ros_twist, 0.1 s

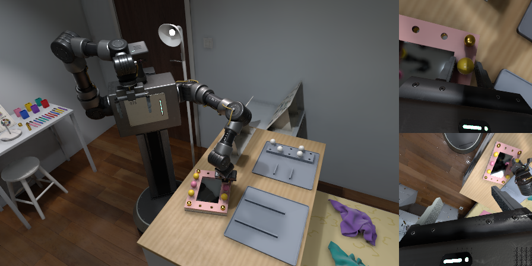R 383 -51 552, 0 0 -100, 0 100 0, 110. L 433 347 52, -42 23 -88, 47 89 0, 44. Base. Camera 1365 -7 1100, -79 18 -59, 27 96 -6

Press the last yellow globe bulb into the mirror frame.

right_twist: {linear: {x: 0.000, y: 0.000, z: 0.000}, angular: {x: 0.00, y: 0.00, z: 0.00}}
right_gripper: {position: 0.110}
left_twist: {linear: {x: 0.001, y: 0.000, z: 0.005}, angular: {x: 0.00, y: 0.00, z: 0.00}}
left_gripper: {position: 0.047}
cmd_vel: {linear: {x: 0.000, y: 0.000}, angular: {z: 0.00}}
